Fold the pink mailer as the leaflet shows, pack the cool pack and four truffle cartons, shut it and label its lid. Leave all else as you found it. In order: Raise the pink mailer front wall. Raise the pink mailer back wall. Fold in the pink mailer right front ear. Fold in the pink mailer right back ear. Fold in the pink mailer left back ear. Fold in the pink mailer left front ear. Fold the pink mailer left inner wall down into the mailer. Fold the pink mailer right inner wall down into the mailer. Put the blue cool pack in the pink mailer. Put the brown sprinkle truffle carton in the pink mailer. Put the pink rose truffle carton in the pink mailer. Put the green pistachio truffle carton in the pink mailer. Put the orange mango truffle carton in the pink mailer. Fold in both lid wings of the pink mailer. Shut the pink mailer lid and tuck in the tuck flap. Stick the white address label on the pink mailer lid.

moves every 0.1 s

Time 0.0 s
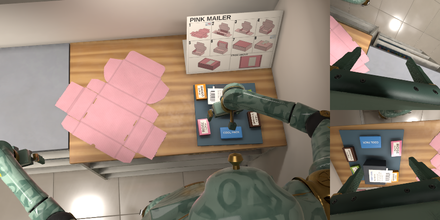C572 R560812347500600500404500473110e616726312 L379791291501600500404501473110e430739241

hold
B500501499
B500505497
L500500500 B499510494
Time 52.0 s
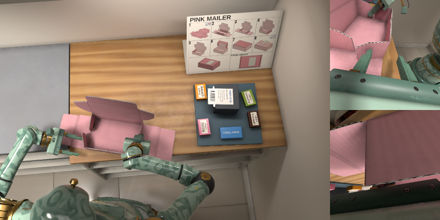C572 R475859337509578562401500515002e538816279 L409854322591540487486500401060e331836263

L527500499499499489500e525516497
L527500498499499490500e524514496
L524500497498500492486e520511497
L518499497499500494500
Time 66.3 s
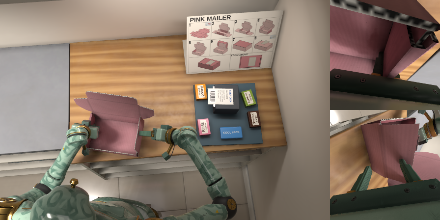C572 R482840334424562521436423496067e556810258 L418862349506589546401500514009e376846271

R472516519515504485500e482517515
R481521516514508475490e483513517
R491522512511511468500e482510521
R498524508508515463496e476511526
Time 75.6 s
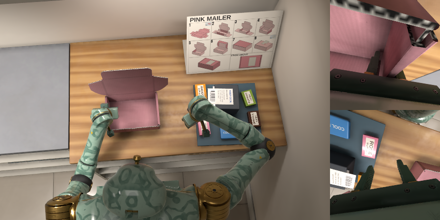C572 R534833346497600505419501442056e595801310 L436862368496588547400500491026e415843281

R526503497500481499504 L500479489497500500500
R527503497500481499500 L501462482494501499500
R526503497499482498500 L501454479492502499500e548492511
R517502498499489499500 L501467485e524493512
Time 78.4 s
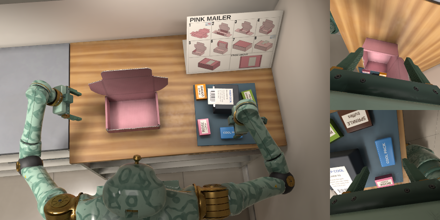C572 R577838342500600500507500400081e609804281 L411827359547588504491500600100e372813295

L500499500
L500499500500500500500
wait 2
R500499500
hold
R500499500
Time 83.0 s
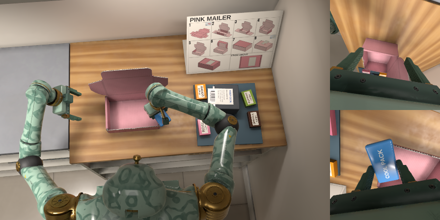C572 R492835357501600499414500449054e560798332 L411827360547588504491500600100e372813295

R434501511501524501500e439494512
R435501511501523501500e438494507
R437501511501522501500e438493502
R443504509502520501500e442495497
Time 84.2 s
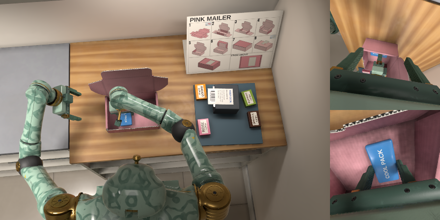C572 R456860363500600500400500490054e519805328 L411827360547588504491500600100e372813295

R500506500
hold
R500500499
hold
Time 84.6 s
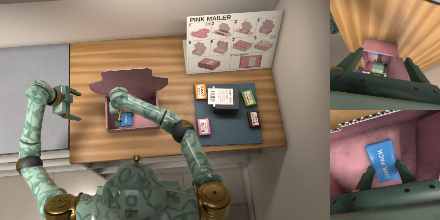C572 R456862363500600500401500490054e519806328 L411827360547588504491500600100e372813295

R501499499500500500514
R501499500500500500510
hold
R500500500
R500499499
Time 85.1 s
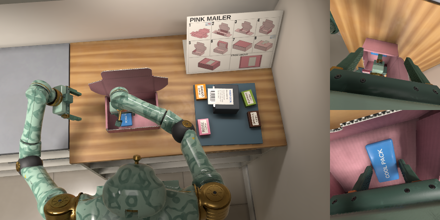C572 R456861363500600500401500490064e519806328 L411827360547588504491500600100e372813295

R500492499
R500481500
R500465500
R501452500500500500505
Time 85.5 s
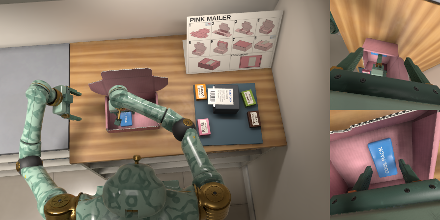C572 R456854363500600501401500490064e520803330 L411827360547588504491500600100e372813295

R504449500
R510454499499500500500
R527469498
R544484498
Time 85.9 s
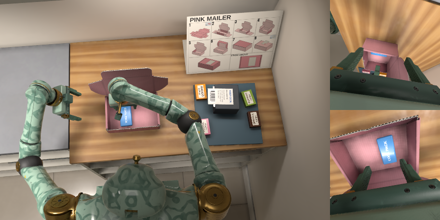C572 R459837363499600501401499490069e527794335 L411827359547588504491500600100e372813295

R556496498e554504504
R561500497e558506499
R563502496e559506494
R565502497e559503490
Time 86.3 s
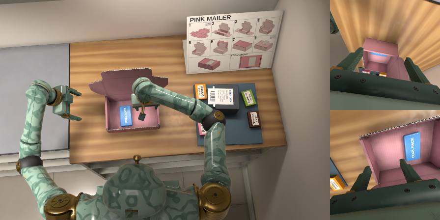C572 R482835362499600501400499490069e551796335 L411827360547588504491500600100e372813295

R565502497e557502485
R563502497499500499504e553502482
R562502497e550501478
R562503497e548501475
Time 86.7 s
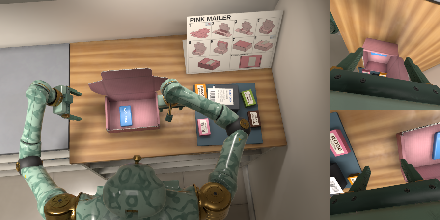C572 R511836361499600501401499490073e574797328 L411827359547588504491500600100e372813295

R563502497e546500472
R563502497e543499470
R564502497e540497467
R564502497e537495466
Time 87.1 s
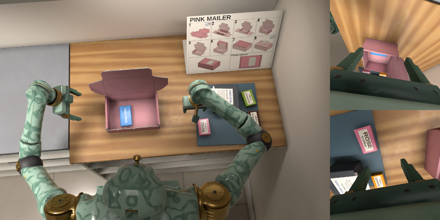C572 R537836360499600500401500490073e592797315 L411827360547588504491500600100e372813295

R564502497e534494465
R563501497e529492467
R563501497e526490467
R561501497500501500504e522489470
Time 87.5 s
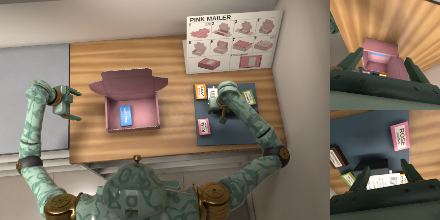C572 R560837360500600500401500490073e605793301 L411827360547588504491500600100e372813295

R561502497
R561502498
R563501498500500499500
R560501497
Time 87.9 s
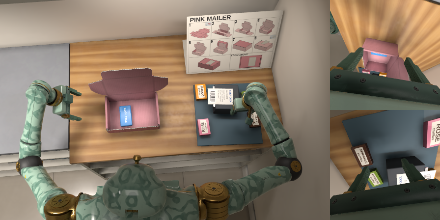C572 R589838359499600500400499490077e612788290 L411827359547588504491500600100e372813295

R547500497
R531500498500500499503
R515500499
R505500500500500500495
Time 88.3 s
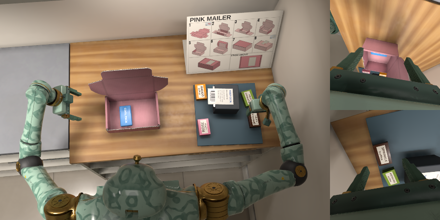C572 R604838358500600500400500490080e614785287 L411827359547588504491500600100e372813295

hold
hold
hold
hold
R500504499
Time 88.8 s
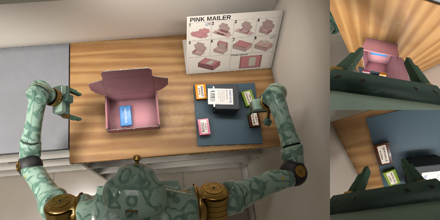C572 R604838358500600500400500490075e614785287 L411827360547588504491500600100e372813295

R502512499500499500500
R503526499500498500500
R503537499
R502541499
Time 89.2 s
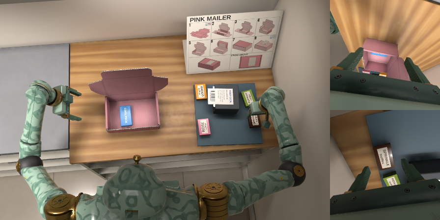C572 R605848358499600500401499489075e613789287 L411827359547588504491500600100e372813295

R501537499
R499526500
R500515500
hold
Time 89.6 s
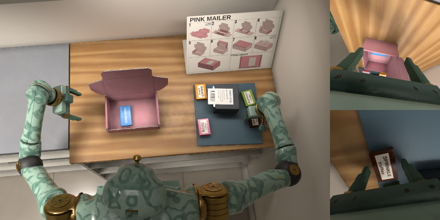C572 R605859358499600500401499489075e612793287 L411827360547588504491500600100e372813295

R500501499
hold
R500499500500500499468
hold
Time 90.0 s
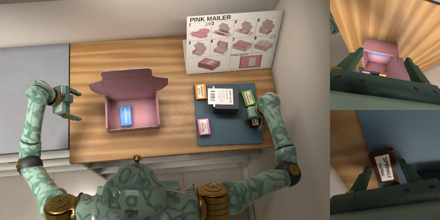C572 R605860358500600500401500489054e612794287 L411827359547588504491500600100e372813295

hold
hold
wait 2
R500491499
R500479499
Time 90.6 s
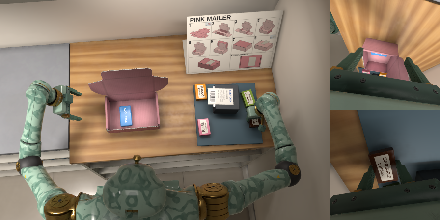C572 R605859358500600500401500489049e612793287 L411827360547588504491500600100e372813295

R500461500
R499449500
R494447500
R487454500
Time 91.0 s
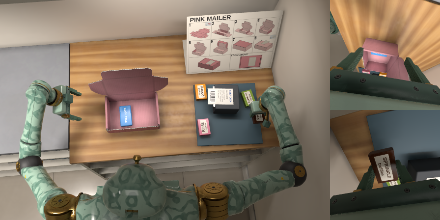C572 R605843358501600500401501489049e614786286 L411827359547588504491500600100e372813295

R469470502
R451486503
R438497504
R434500503500500501500
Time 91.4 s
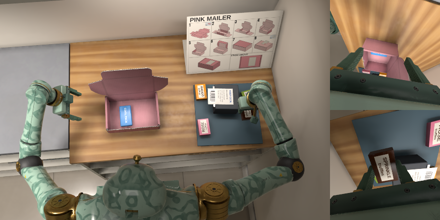C572 R586833359501600500401501489049e611787292 L411827360547588504491500600100e372813295

R433501503
R435501503
R435501504e474515533
R435501504e471513534
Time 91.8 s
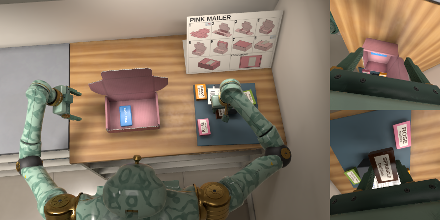C572 R559834361500600500401500489049e602793305 L411827359547588504491500600100e372813295

R435501503e468510535
R435501503e465507534
R434501503e460505534
R434501503e456503533
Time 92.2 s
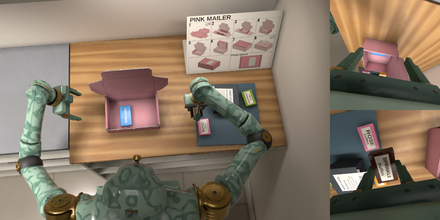C572 R532834362500600500401500489049e587796319 L411827360547588504491500600100e372813295

R434501503e453503530
R435500503501501501500e450502527
R435500503e448501523
R436501503e445501519
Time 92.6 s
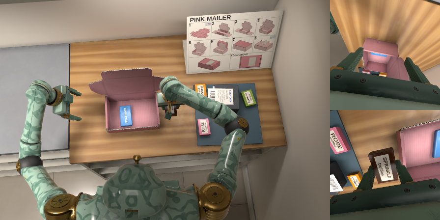C572 R507835363500600500401500490049e567796331 L411827360547588504491500600100e372813295

R435502504e442501515
R437504504e441501510
R450511502e453507503
R468521501e469515496
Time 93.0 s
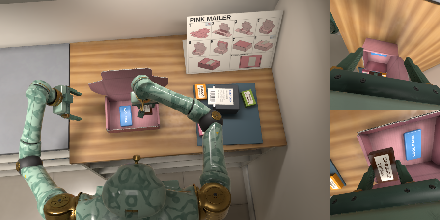C572 R479837365501600500401501490049e543797335 L411827360547588504491500600100e372813295

R486534500e483524492
R496541501e493528488
R501545500e497529487
R502541500
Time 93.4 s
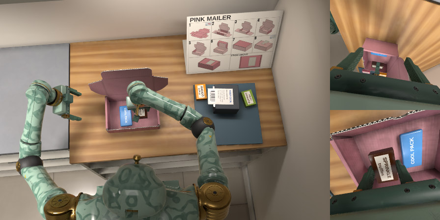C572 R475851365500600500401500490049e538807331 L411827360547588504491500600100e372813295

R502530500500500500500
R501516500
R501507500
hold
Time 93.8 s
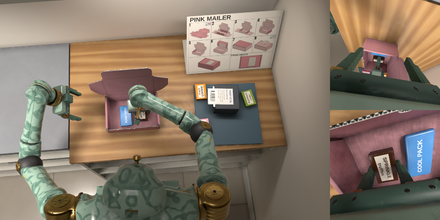C572 R475861365500600500401500490049e537811328 L411827360547588504491500600100e372813295

hold
hold
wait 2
R501499499
hold
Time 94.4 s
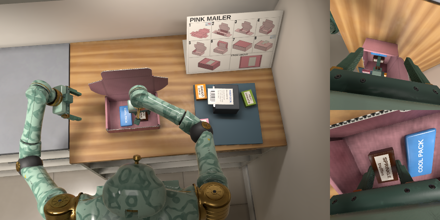C572 R475862365500600500401500490049e538811328 L411827360547588504491500600100e372813295

hold
hold
R500500499500500500514
R500500499500500500510
hold
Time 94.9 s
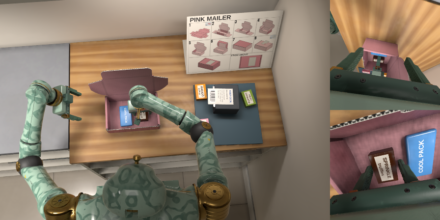C572 R475862365500600500401500490061e538811328 L411827360547588504491500600100e372813295

R500499500
R500494500
R501485500
R501472500
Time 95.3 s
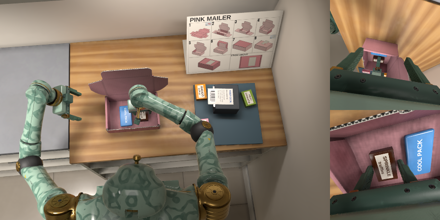C572 R475859365500600500401500490059e538810329 L411827360547588504491500600100e372813295

R500457500
R502450499500500500505
R507451498
R520463495
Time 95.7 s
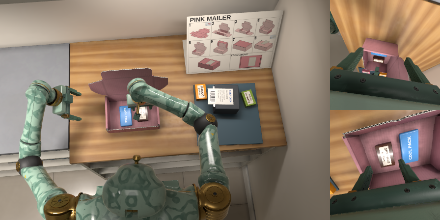C572 R477840364500600501401500490064e541799334 L411827360547588504491500600100e372813295

R538479490e539490501
R553494486e552501492
R562501484e559504486
R564503484499499500504e560503480
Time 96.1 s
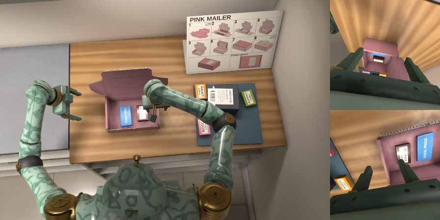C572 R496835360499600501401499490064e561797332 L411827360547588504491500600100e372813295

R564504484e558503475
R563503484e555501471
R562504483499500499500e552500467
R562504484499500499505e549498463
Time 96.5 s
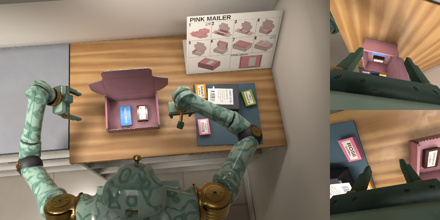C572 R522837354499600501401499489068e584798321 L411827360547588504491500600100e372813295

R563504484
R556504486499499499503
R541503489
R524501493
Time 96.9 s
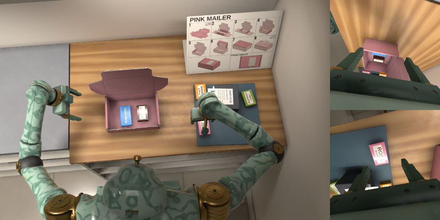C572 R544838348499600500401500488076e601796306 L411827359547588504491500600100e372813295

R511500497
hold
hold
hold
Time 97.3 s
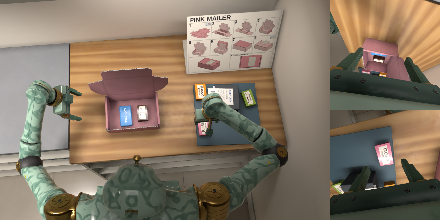C572 R546838348500600500401500488076e602795304 L411827360547588504491500600100e372813295

R500505500
R501512500500501500500
R501526500
R501538500e496523491
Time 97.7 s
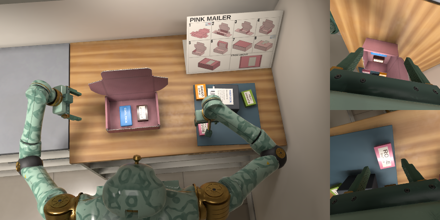C572 R547846348500600500401500489076e602798302 L411827359547588504491500600100e372813295

R501542499e495525490
R500538499e496521490
R500525500e496514494
R500514499
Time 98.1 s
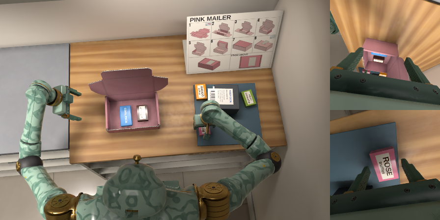C572 R547859348500600499401500489076e600806299 L411827359547588504491500600100e372813295

R500505499
hold
hold
R500500500500500500468
hold
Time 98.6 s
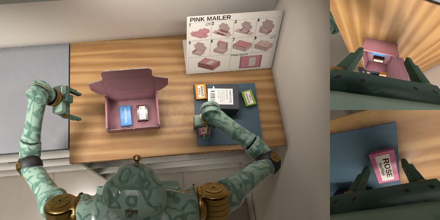C572 R547860348500600500401500489076e600807299 L411827359547588504491500600100e372813295

hold
hold
hold
hold
R500491499
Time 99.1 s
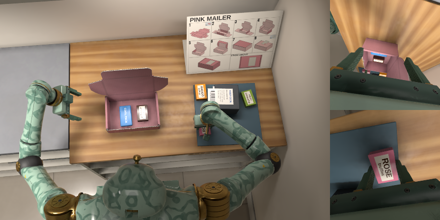C572 R547860348500600500401500489049e600807299 L411827359547588504491500600100e372813295

R500481499
R500465500
R500454500
R497449501500500500500
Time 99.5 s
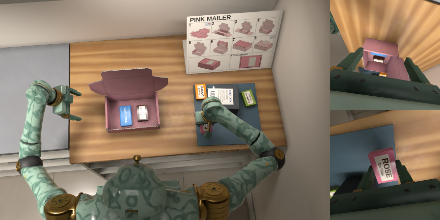C572 R547845348500600500401500489049e602800301 L411827360547588504491500600100e372813295

R491452502
R475467506
R459483510
R447495513e461505539
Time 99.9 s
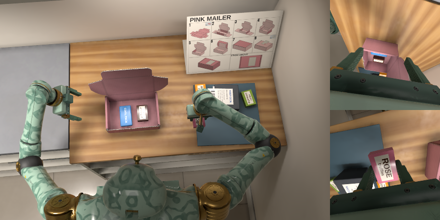C572 R535833351500600500401500489049e596794312 L411827359547588504491500600100e372813295

R442499514e455508537
R439501514e450507535
R437502514501501501500e447505532
R437502514e445504527
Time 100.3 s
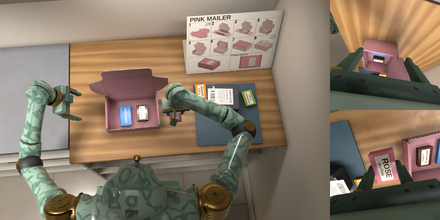C572 R509834357500600499401500489049e576796327 L411827359547588504491500600100e372813295

R439502514e445503522
R440502514e443502517
R442504513e443503512
R448506512e448505506
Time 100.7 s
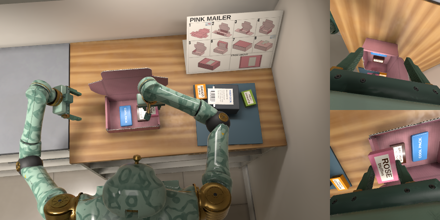C572 R485836363501600499401500490049e552797334 L411827360547588504491500600100e372813295

R458513509e457510501
R475524505e473517495
R490533502e488524490
R499537500
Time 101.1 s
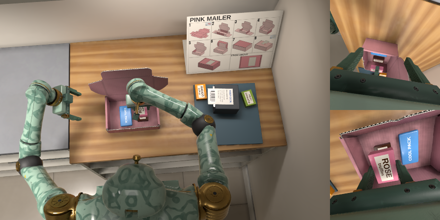C572 R475846365500600500401500490049e539802333 L411827360547588504491500600100e372813295

R501536500
R501525500
R500513500
R501505500
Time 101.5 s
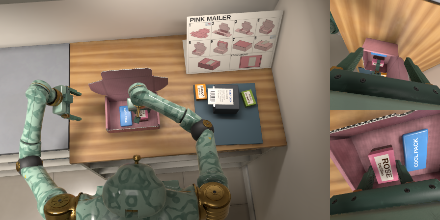C572 R475856365500600500401500490049e538809330 L411827360547588504491500600100e372813295

R500501499
hold
hold
R500500500500500500514
R500500500500500500510
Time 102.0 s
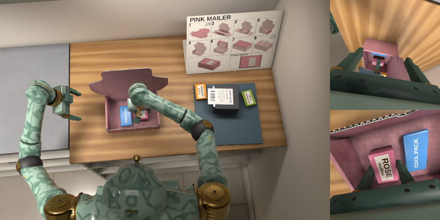C572 R475856365500600500401500490063e538809330 L411827360547588504491500600100e372813295

hold
R501499499
R501497499
R500489499
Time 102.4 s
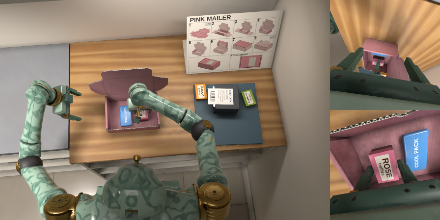C572 R476856365500600500401500490059e539809330 L411827360547588504491500600100e372813295

R500478500
R501463500500501500504
R504454500500500499503
R518459502e517476510
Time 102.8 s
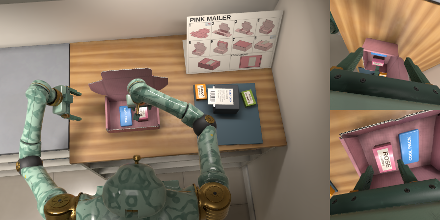C572 R476845365499600500400499490059e540801334 L411827360547588504491500600100e372813295

R535472505500499500500e530485504
R552487508499498500500e543495497
R561497509499497500500e549501492
R566502508499497500500e551505487
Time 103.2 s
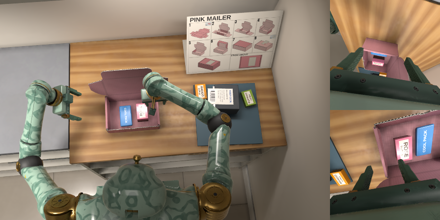C572 R495835368499600500401499487062e556798333 L411827359547588504491500600100e372813295

R568503509500497499500e549504483
R568502509500497499500e545503481
R568503509499498499505e542503479
R567503509499498500500e537502479
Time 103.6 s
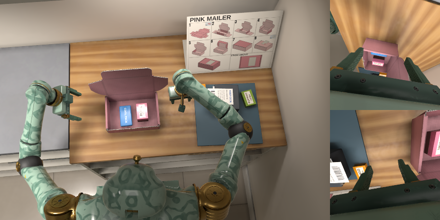C572 R519836371500600501401500483062e575799326 L411827359547588504491500600100e372813295

R566502509500497500496e533501478
R567502509500497499500e529501479
R566502509500498499500e525500481
R566502509500498499500e521499483 L500500500
